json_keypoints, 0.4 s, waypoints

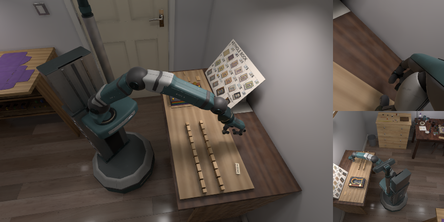R 707 318 78, 7 -10 -99, 82 57 0, 17, tips 17 25 106, 18 69 108, 6 44 74. Base. Camera 730 -228 811, -41 49 -77, 78 63 -2
{"arm": {"points": [697.7, 329.9, 196.7, 691.7, 307.2, 77.6, 721.7, 328.1, 77.7], "thumb": [17.4, 24.9, 106.1], "index": [17.5, 69.2, 108.1], "middle": [6.4, 43.8, 74.3]}, "base": [0.0, 0.0, 0.000]}

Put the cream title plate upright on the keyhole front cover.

{"arm": {"points": [797.6, 213.3, 170.4, 792.9, 184.2, 52.6, 824.8, 201.7, 52.7], "thumb": [17.5, 25.1, 106.6], "index": [17.5, 69.3, 108.1], "middle": [6.4, 44.1, 74.2]}, "base": [0.3, 0.0, 0.000]}
